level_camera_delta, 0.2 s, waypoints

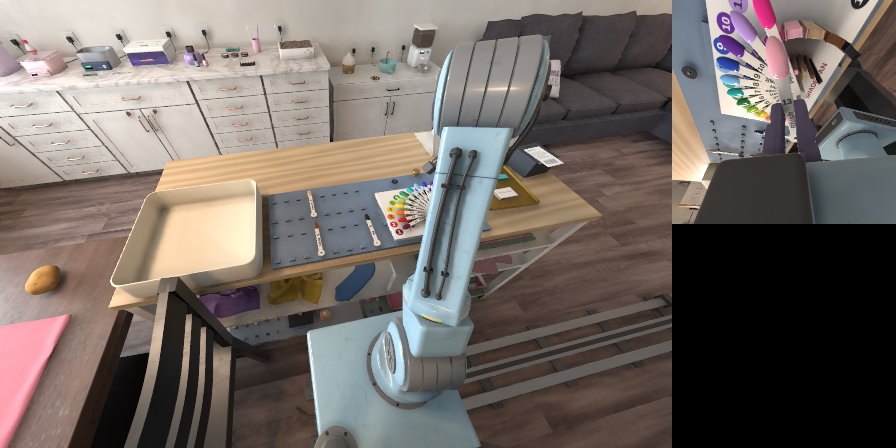R 321 460 525, 0 100 -1, 65 0 -76, 11. Camera 608, 0 78 62, 100 0 0

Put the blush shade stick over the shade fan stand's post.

R525507507501507500489
